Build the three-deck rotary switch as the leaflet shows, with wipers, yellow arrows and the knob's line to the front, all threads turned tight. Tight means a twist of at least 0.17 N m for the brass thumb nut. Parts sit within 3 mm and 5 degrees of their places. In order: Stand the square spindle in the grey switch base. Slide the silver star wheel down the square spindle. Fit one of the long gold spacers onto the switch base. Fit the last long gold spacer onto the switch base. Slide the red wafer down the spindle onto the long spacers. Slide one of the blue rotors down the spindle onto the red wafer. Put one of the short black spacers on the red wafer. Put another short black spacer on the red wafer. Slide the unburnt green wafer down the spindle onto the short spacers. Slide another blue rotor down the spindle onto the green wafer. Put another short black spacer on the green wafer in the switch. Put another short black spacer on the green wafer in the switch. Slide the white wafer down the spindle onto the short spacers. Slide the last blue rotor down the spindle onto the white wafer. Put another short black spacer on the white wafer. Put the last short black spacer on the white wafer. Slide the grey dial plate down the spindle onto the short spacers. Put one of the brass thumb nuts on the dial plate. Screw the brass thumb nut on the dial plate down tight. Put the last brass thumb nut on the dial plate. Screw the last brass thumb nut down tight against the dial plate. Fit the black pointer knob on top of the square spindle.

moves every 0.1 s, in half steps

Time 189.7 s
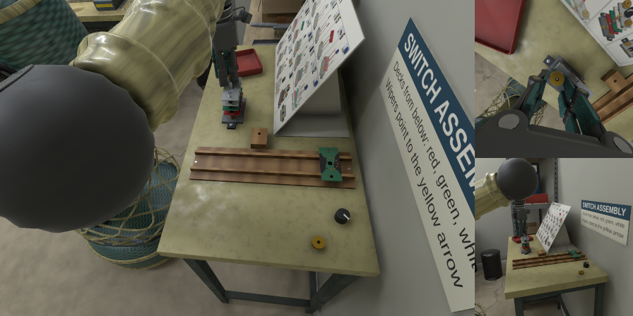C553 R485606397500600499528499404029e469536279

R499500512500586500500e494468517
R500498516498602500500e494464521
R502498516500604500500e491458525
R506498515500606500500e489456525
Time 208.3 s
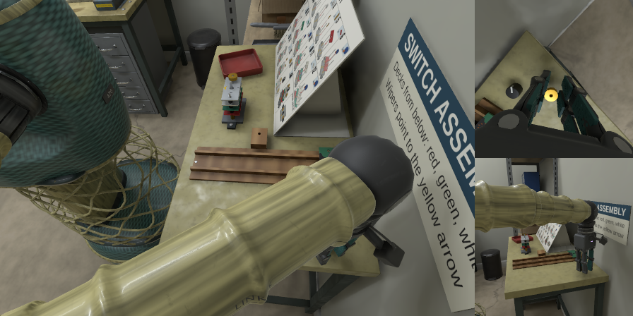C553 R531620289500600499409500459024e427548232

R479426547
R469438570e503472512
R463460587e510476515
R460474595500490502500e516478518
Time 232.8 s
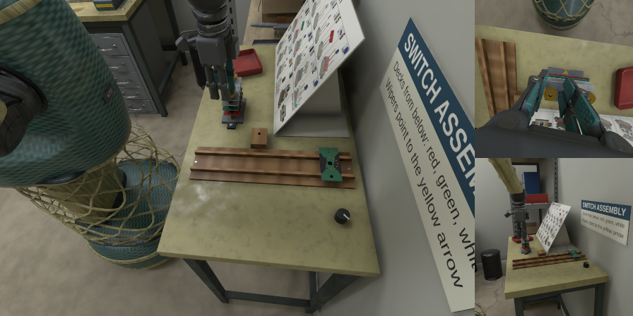C553 R483605381500600498526502596029e433483294

R502502484500388502500e534566424
R503500488500392502500e531564434
R507498489500394500500e528560443
R509500489500394500500e527558451
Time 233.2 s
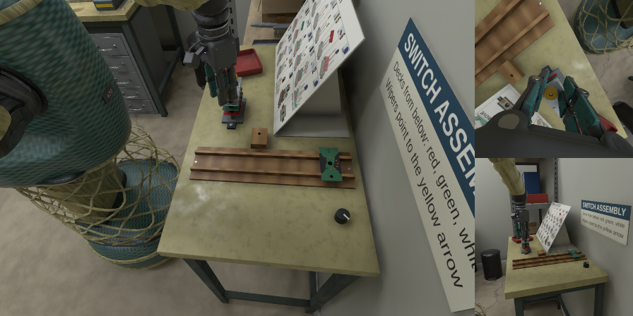C553 R484605378500600498437501577029e440497279

R511502491500394502500e528558459
R513500494500394502500e526554465
R516500496500394500500e525552471
R514500500500394500500e526550477
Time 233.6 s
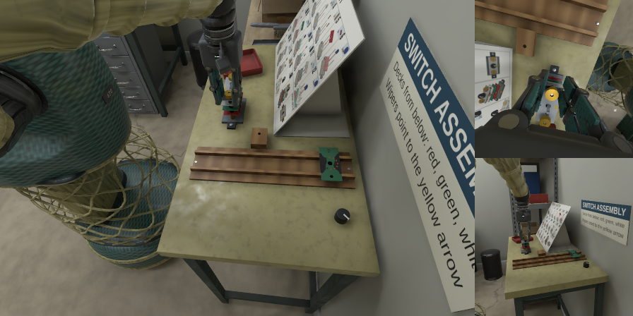C553 R487605376500600498400500508029e446510271

R515500504500394500500e526548483
R513500507500394500500e527544487
R511500509500394502500e527542493
R511500511502394502500e526540495
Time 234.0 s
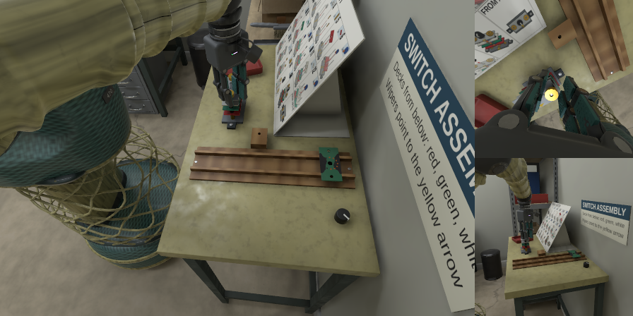C553 R489605377500600498419499441029e452520268

R509502513502394500500e524538497
R506502513500394500500e524538499
R502500516500394500500e522534502
R500500516502394500500e520534502
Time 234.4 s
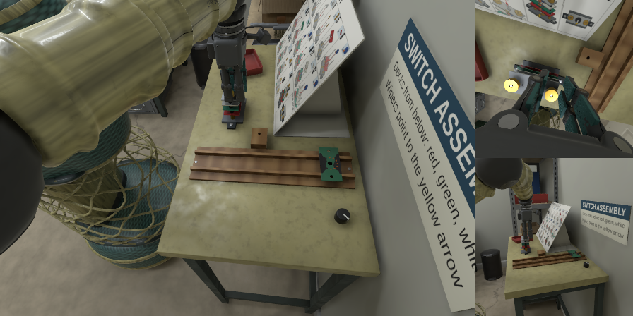C553 R491605380500600498498498400029e457528268

R499500512502422500500e516526500
R498500504500466500485
R500500496500520500500
R501500490500572500500e486480500
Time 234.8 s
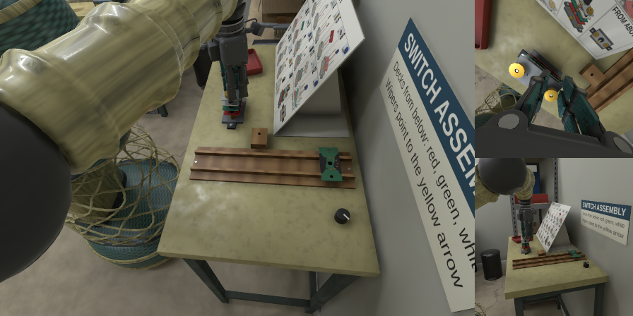C553 R491605382500600499530499405026e458530268

R500500486500600500500e480470498
R496500486498606500500e478464498
R494500487498606500500e476462503
R491500489498608500500e474460503
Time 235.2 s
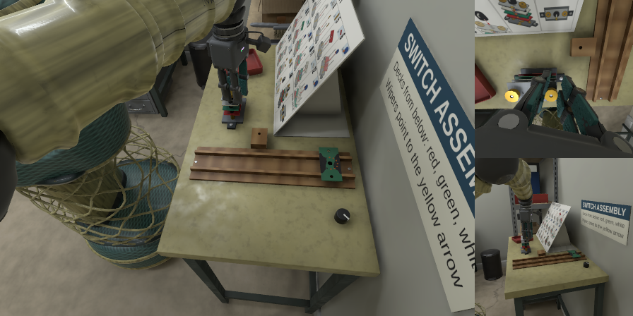C553 R491605378500600499450499414022e454523267

R489500491498606500500e477460507
R487500493498606500500e477456511
R486500498498606500500e475454515
R486500500498606500500e476452521
